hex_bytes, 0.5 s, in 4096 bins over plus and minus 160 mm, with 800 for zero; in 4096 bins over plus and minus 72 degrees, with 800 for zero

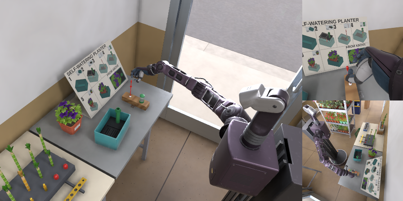R -6 917 1110, -57 74 -36, -54 1 84, 12, tips 14 22 90, 14 57 92, 5 36 63, -8 34 56, -18 33 50. Base. Camera 1084, 8 69 72, 99 -11 0

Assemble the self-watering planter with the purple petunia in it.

8128028D2800800800E2880180D7FE8037F780B8017FF7FC8017FF802804803806800800800
